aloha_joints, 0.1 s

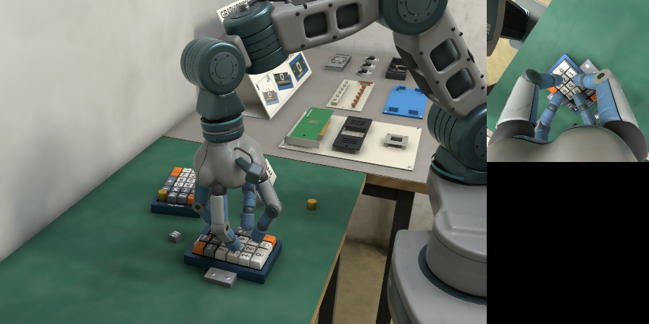R joints 100 -111 29 84 -18 73 50, 411 -37 62, -15 6 -99, 92 -35 -16, 37, tips 0 -26 157, 27 0 158, 0 30 159, -26 0 157. Torso joints 528. Base. Camera 405 638 530, 0 -89 -46, -100 -1 1
[1.741, -1.946, 0.512, 1.473, -0.318, 1.282, 0.865, 0.23, 0.000, -0.026, 0.157, 0.027, 0.000, 0.158, 0.000, 0.030, 0.159, -0.026, 0.000, 0.157, 0.528, 0.000, 0.000, 0.000]

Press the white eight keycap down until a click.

[1.742, -1.947, 0.516, 1.476, -0.314, 1.277, 0.861, 0.22, 0.000, -0.026, 0.157, 0.026, 0.000, 0.157, 0.000, 0.028, 0.159, -0.026, 0.000, 0.157, 0.528, 0.000, 0.000, 0.000]
